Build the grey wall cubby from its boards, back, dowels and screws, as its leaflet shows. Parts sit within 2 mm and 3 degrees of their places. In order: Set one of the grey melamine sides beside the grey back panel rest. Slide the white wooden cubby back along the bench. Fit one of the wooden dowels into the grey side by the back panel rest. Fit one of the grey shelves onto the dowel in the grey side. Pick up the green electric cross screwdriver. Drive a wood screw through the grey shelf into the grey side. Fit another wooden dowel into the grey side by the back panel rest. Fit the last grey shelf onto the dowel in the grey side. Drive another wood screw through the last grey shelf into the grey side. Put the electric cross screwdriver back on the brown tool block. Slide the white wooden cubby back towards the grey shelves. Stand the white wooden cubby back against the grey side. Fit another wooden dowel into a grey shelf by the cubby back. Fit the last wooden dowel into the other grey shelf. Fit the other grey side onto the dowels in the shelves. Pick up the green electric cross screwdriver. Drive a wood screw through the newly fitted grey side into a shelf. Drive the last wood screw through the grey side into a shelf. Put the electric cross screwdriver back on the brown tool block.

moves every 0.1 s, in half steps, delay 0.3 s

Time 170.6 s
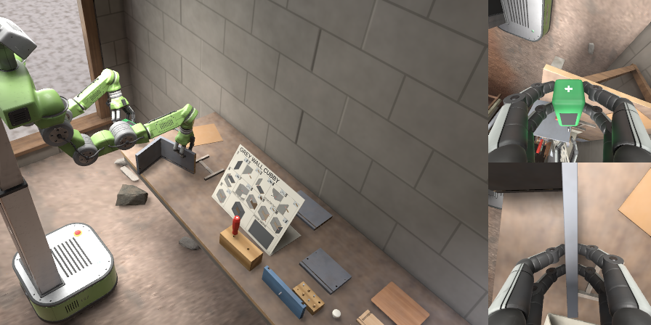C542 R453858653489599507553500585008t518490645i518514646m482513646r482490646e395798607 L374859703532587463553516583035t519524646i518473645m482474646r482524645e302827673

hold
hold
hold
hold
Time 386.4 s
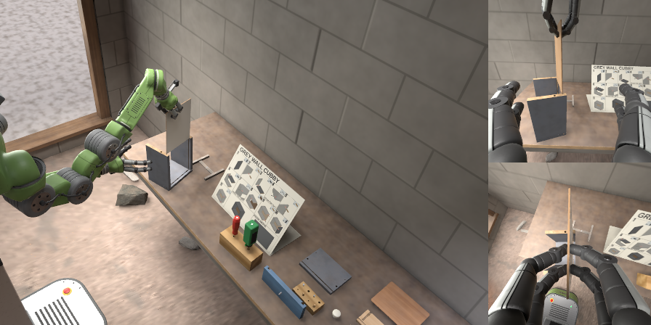C542 R448777626522588543584505447000t518494646i518505645m482505645r482493645e396757541 L416805587576509565565500424126t518582642i518418642m482418642r482582642e296824553

R497510495
hold
hold
hold
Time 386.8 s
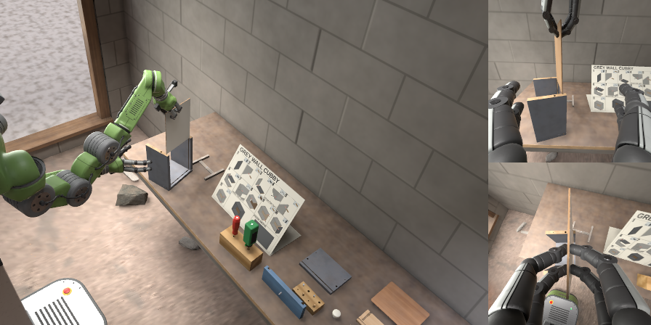C542 R447777625523587544585505447000t518494646i518505645m482505645r482493645e395759540 L416805587576509565565500424126t518582642i518418642m482418642r482582642e296824553

hold
hold
hold
hold
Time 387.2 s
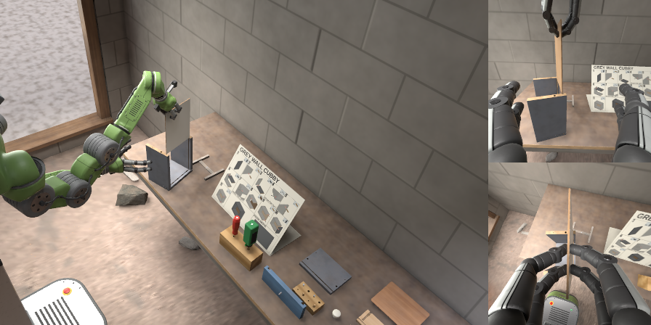C542 R447777625523586545585505447000t518494646i518505645m482505645r482493645e395760540 L416805587576509565565500424126t518582642i518418642m482418642r482582642e296824553

Ri501457461m501457463
hold
R502506501
R503504503497500500500
R503500503496500502500
R502498504
R503494503499500502500
R502492501
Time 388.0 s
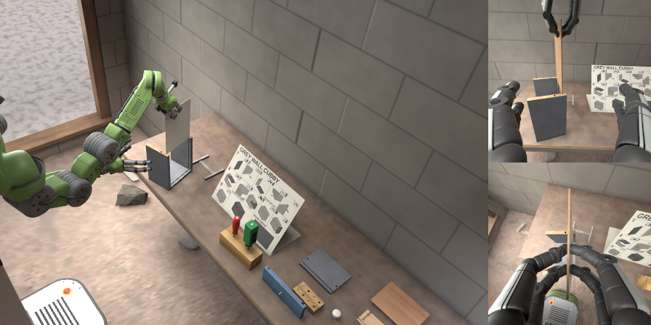C542 R447777625523587544585504447000t518494646i518505645m482505645r482493645e395759541 L416805587576509565565500424126t518582642i518418642m482418642r482582642e296825553

hold
hold
hold
hold
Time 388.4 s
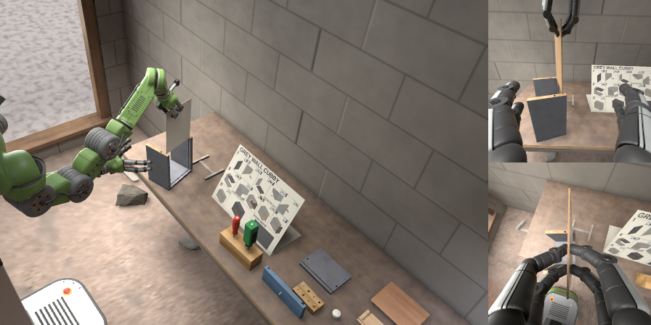C542 R448777626521588542585505447000t518494646i518505645m482505645r482493645e396755542 L416805587576509565565500424126t518582642i518418642m482418642r482582642e296825553

hold
hold
Rt499534475i501457461m501457464r501544463
hold
hold
R500498500
R503498500
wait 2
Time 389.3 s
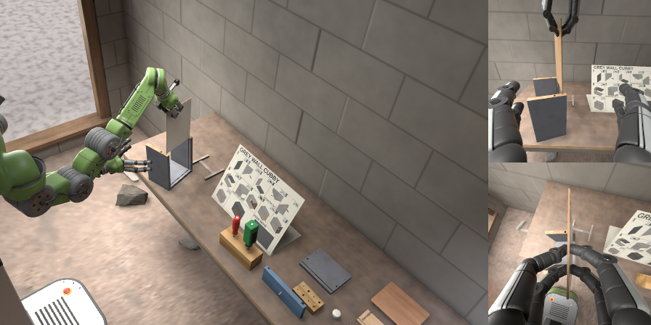C542 R448776626521588542585505447000t518494646i518505645m482505645r482493645e396755542 L416805587576509565565500424126t518582642i518418642m482418642r482582642e296824553

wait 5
R498498499
hold
R497500497
R497500497503500497500
R495502496
R495502496504500498500
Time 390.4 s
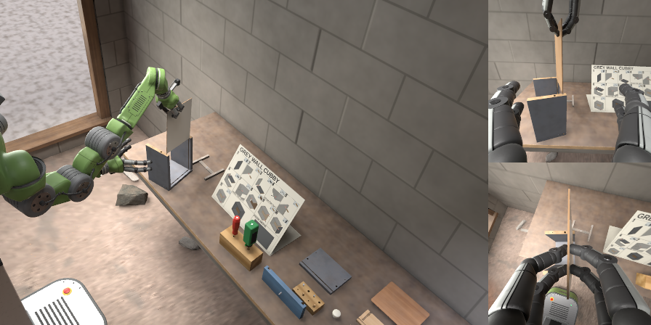C542 R449776626521588542585505447000t518494646i518505645m482505645r482493645e396754542 L416805587576509565565500424126t518582642i518418642m482418642r482582642e296824553

R497502495
R498502496
R498502496503500497500
R497500497
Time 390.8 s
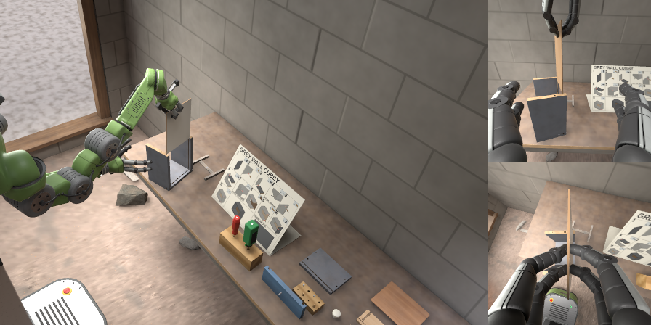C542 R448777626522588543585505447000t518494646i518505645m482505645r482493645e396756541 L416805587576509565565500424126t518582642i518418642m482418642r482582642e296824553

hold
hold
hold
hold
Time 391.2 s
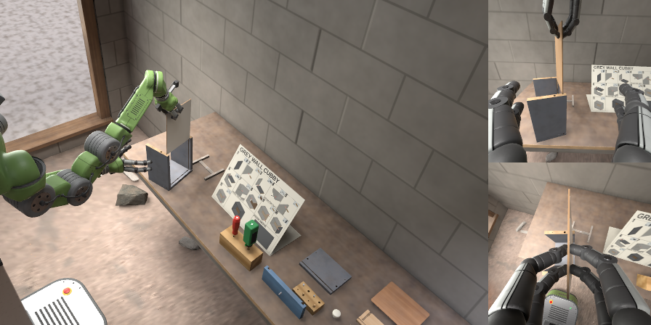C542 R448778625523587543585504447000t518494646i518505645m482505645r482493645e395758541 L416805587576509565565500424126t518582642i518418642m482418642r482582642e296824553

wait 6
R495500496504500498500
R495502493
R494504492504500495500
R494504492504500495500
R492504493505500497500
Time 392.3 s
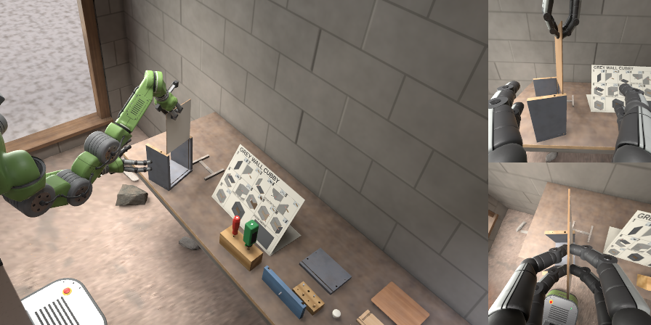C542 R447778625523587544585505447000t518494646i518505645m482505645r482493645e395759541 L416805587576509565565500424126t518582642i518418642m482418642r482582642e296824553

R492504493505500497500
R495508496
R497512497
R498512499
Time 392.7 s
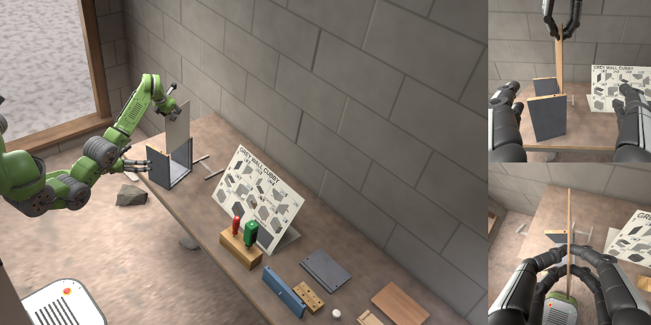C542 R447779624524585546585504447000t518494646i518505645m482505645r482493645e394763539 L416805587576509565565500424126t518582642i518418642m482418642r482582642e296824553

R498510499
hold
hold
hold
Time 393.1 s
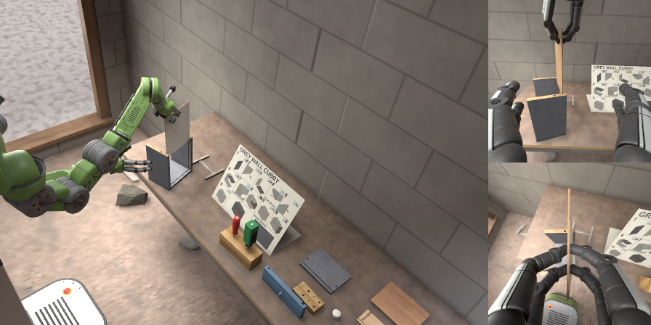C542 R446782623525585547585504447000t518494646i518505645m482505645r482493645e393766538 L416805587576509565565500424126t518582642i518418642m482418642r482582642e296824553

R498498499
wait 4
Rt501534475i500456460m500457465 L482532527t500495503i500507504m500506504r500494504
L466566555t500489505i500512505m500512505r500488505
L458580567t500489504i500513504m500514504r500486504
L462574562t500491502i500512502m500513502r500487502
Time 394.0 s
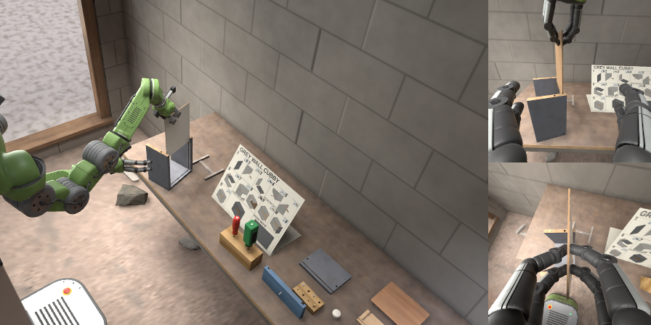C542 R446783623525585546585504447000t518494646i518505645m482505645r482493645e393767538 L416805587576509565565500424126t518582642i518418642m482418642r482582642e296824553

R500502500 L476546537i500511500m500511500r500489500
R500510500500500500500 L491516511i500512500m500512500r500488500
R501522498 Lt500497500i500511500m500510500r500490500
R501534498 Lt500492500i500505500m500505500r500495500
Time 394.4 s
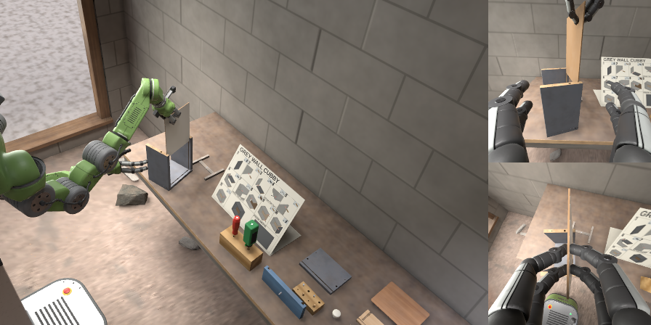C542 R446783624525585546585504447000t518494646i518505645m482505645r482493645e393767538 L409820600576509564565499424123t518570647i518431647m482432647r482568647e285828553

R498544499 Lt500489500i500503500m500503500r500497500
R498548499 Lt500491500m500501500r500499500
R498552499 Lt500493501i500518500m500517500r500483500
R498556499 Lt500501500i500501500m500501500r500499500
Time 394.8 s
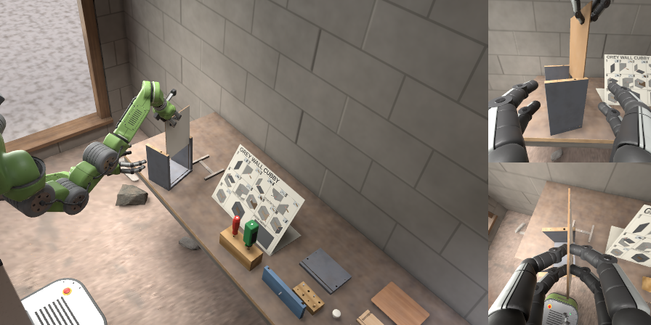C542 R446788624524585546585504447000t518494646i518505645m482505645r482493645e393769538 L408822602576509564565500424105t518565647i518444647m482444647r482556647e284828553

R498558499 Lt500499500i500501500m500501500r500499500
R498558499e497544495 Li500492500m500493500r500507500e503498500
R498558499e497544495 Le503496500
R498560499e497538492 Lr500503500
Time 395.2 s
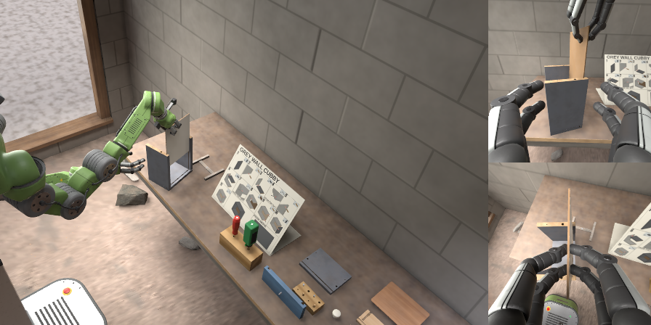C542 R446799624525585546585504447000t518494646i518505645m482505645r482493645e392777536 L408822602576509565565500424086t518556647i518453647m482453647r482547647e284828553

R498560499e495536493 Lt500499500e502498501
R498558499e495536493 Le502496501
R498554499e494530492
R498548499e497514495 Le503506500
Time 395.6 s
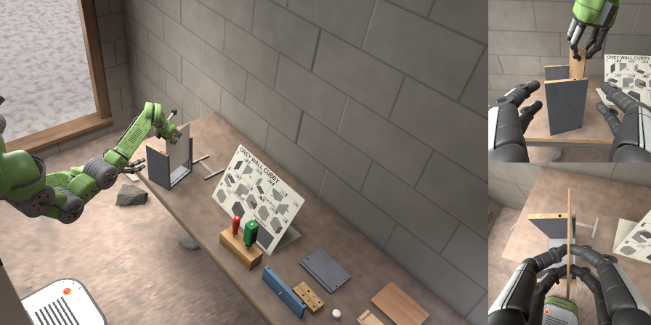C542 R446813624524586546585504447000t518494646i518505645m482505645r482493645e391786535 L408822602576509565565500424093t518555647i518446647m482446647r482554647e284828553

R498536499
R498522499
R498514499
R498512499
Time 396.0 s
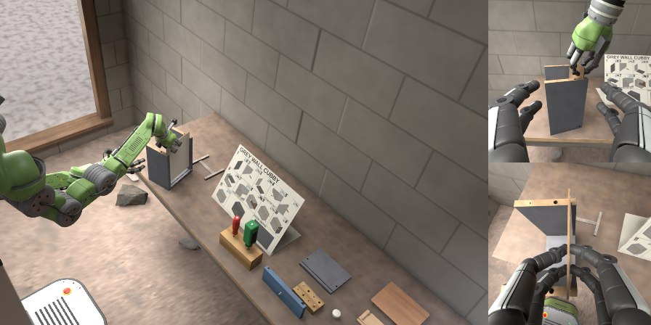C542 R446825624524586546585504447000t518494646i518505645m482505645r482493645e390791533 L408823602576509565565500424093t518554647i518446647m482446647r482554647e284828553

R498512499
R498510499
R498506499
hold
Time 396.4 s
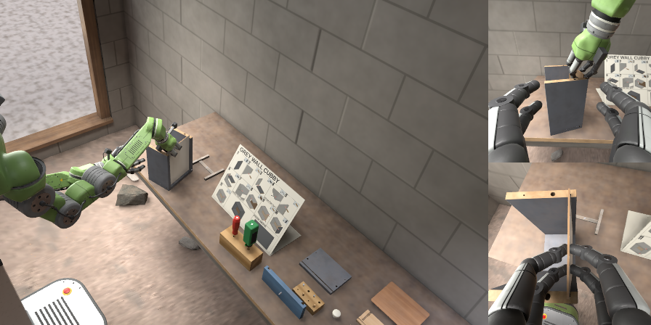C542 R446829624525585546585504447000t518494646i518505645m482505645r482493645e389793532 L408822602576509565565500424093t518554647i518446647m482446647r482554647e284828553

hold
R498502499500500500500t500519490i500474483m500475486r500526485
Rt499500500i500499500m500499500r500501500
Rt500499500i500501500m500501500r500499500
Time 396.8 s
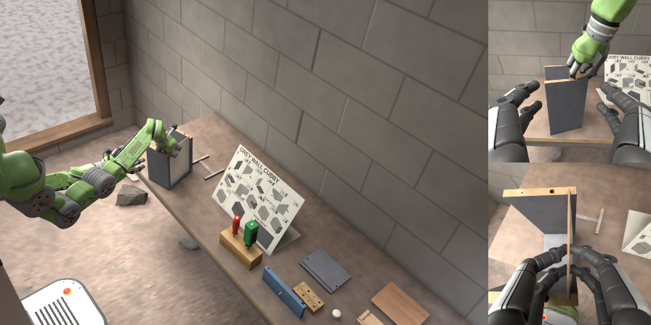C542 R446831624525585546585504447000t518494646i518505645m482505645r482493645e389794532 L408822602576509565565500424093t518554647i518446647m482446647r482554647e284828553

Rt500499500i500501500m500501500r500499500
Rt500499499i500501499m500501499r500499499
Rt500498499i500501499m500501499r500498499
Rt500491499i500510500m500510500r500491500
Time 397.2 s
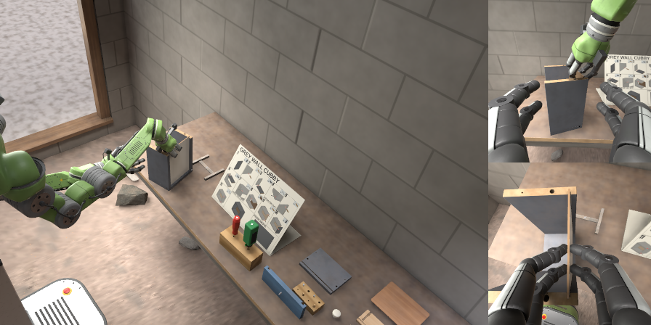C542 R446830624525585546585504447000t518491647i518508646m482507646r482491646e389793532 L408822602576509565565500424093t518554647i518446647m482446647r482554647e284828553

Rt500489500i500514501m500514501r500488501
Rt500492501i500511502m500511502r500491502
Ri500505501m500505501r500496501
hold
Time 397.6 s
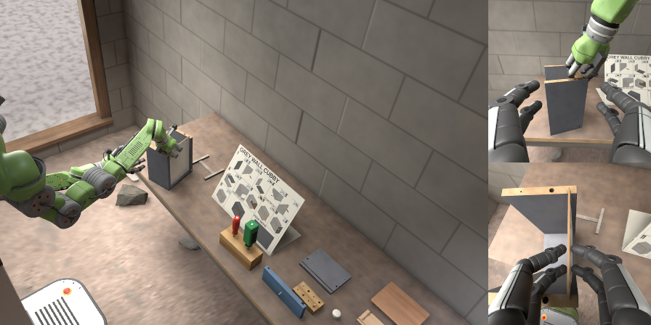C542 R446831624525585546585504447011t518486646i518512645m482512645r482486645e389794532 L408822602576509565565500424093t518554647i518446647m482446647r482554647e284828553

hold
R492474485t500502500i500498500m500498500r500502500 L498492517488494516500
R485448466t500506498i500490497m500491497r500509497e495512488 L494484537475490534500
R484434436501502498500t500501500i500498500m500498500r500501500e498514493 L491474547470492540500e554456507
R489436406505504497500 L484470555470498540500
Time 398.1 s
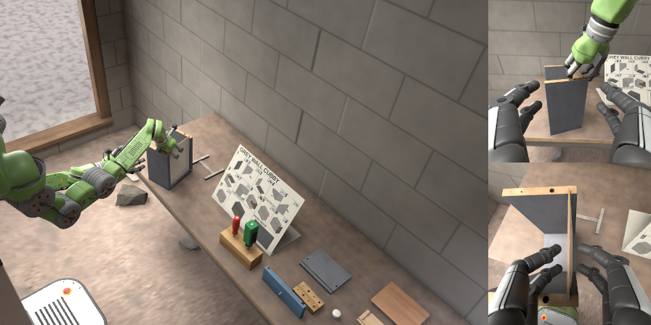C542 R446831624525585546585504447024t518480647i518520647m482520647r482480646e389794532 L408822602576509565565500424093t518554647i518446647m482446647r482554647e284828553

R503454365511506494500 L476464561475506534500
R518474338512508492500r500499501 L468456565482514524500
R529490350510510488500 L457450568487518518500
R533500380509510487500 L447446570491520513500
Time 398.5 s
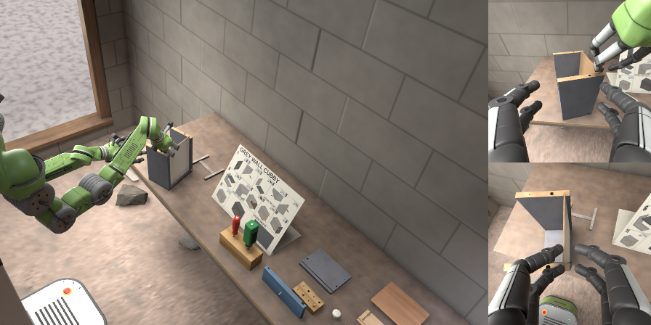C542 R444819611527584547584504446018t518483646i518516646m482516646r482483646e387799524 L406819613566541563568503427093t518554647i518446647m482446647r482554647e294819554

R533504401508508488500 L439442574490518512500e527472542
R529502409506508490500 L436440574485514514500e537474561
R523492403505506491500e475514449 L438442568481510516500e545470576
R517484404505506494500 L446446556483504517500e541464578
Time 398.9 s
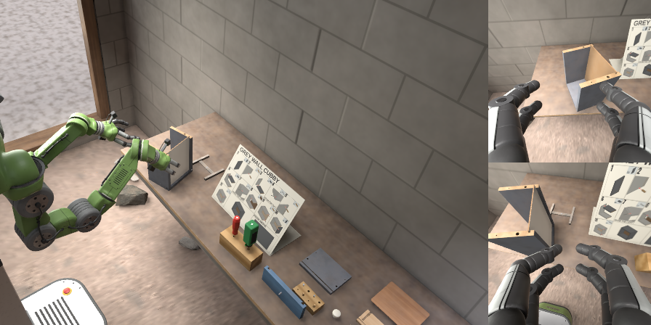C542 R450815581537576553581502441020t518482646i518518647m482518646r482482647e380810503 L396809627566556550558505419093t518554647i518446647m482446647r482554647e299812559

R508488436 L465466531490500512500e525474551
R501496474 L486488507e510490519
Le505498504
R501498498500500500500
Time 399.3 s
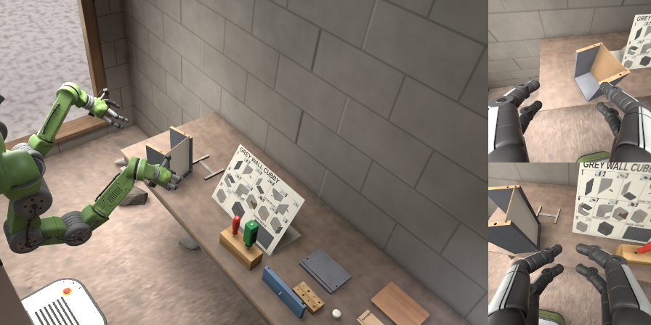C542 R455814561544571555578500437020t518482647i518518647m482518646r482482647e375814492 L383797642563568538551501414093t518554647i518446647m482446647r482554647e307806574

hold
hold
hold
B502498500
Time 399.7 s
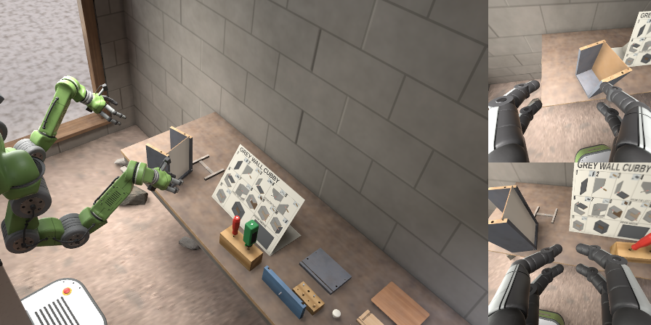C542 R456814557544571555578500437020t518482647i518518647m482518646r482482647e374814491 L382796643561571537551500414093t518554647i518446647m482446647r482554647e308805576

B508492500
B516483500
R507504498 B524475500
B531467500
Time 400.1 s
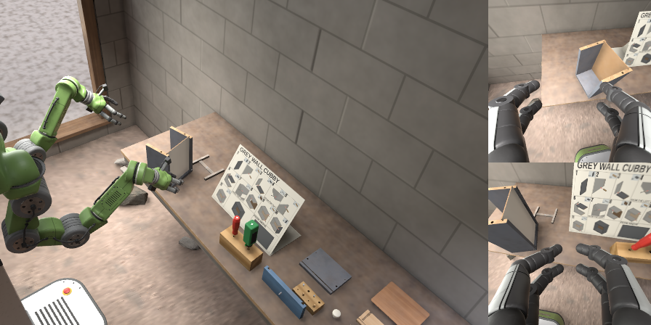C542 R456813557545571555578500437020t518482647i518518647m482518646r482482647e375814491 L382796643561570537551500414093t518554647i518446647m482446647r482554647e309805576

B537461500
B541457500
B543455500
B544453500
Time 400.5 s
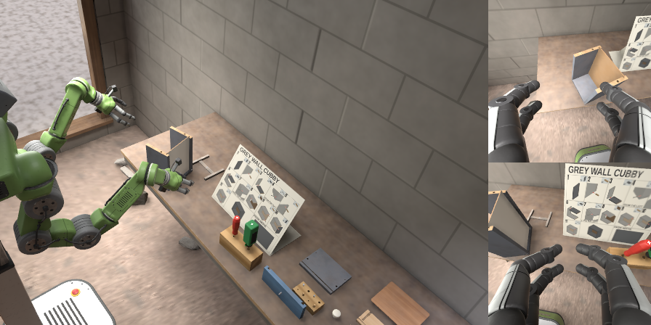C542 R469813556545570555578500437020t518482647i518518647m482518646r482482647e389814489 L395796642561570537551500414093t518554647i518446647m482446647r482554647e323805575

B544454500
B542457500
B537461500
B532466501
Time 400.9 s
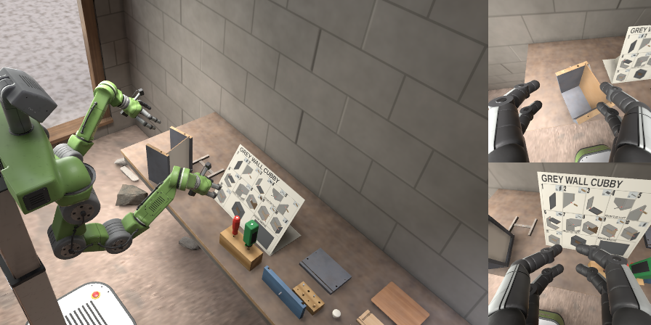C542 R497814554544571555578500437020t518482647i518518647m482518646r482482647e416814487 L423796639561571536551500414093t518554647i518446647m482446647r482554647e349805573

B525473501
B518481500
B509490499
hold
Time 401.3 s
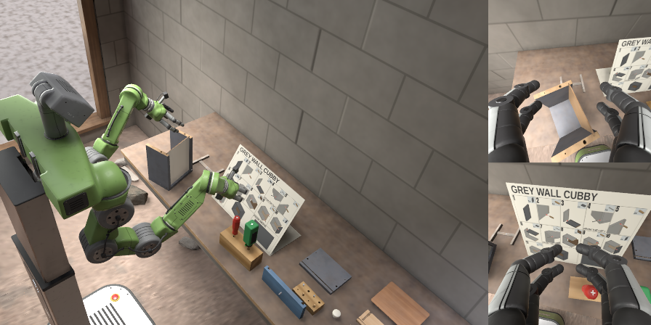C542 R522814552544571555578501437020t518482647i518518647m482518646r482482647e439814485 L448796637560571537551501414093t518554647i518446647m482446647r482554647e373805570

hold
hold
hold
hold
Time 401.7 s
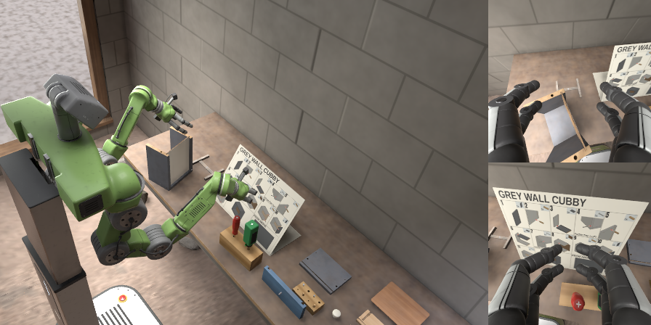C542 R529814551544571555578501437020t518482647i518518647m482518646r482482647e446814484 L455796636561571537551501414093t518554647i518446647m482446647r482554647e380805570

hold
hold
hold
hold
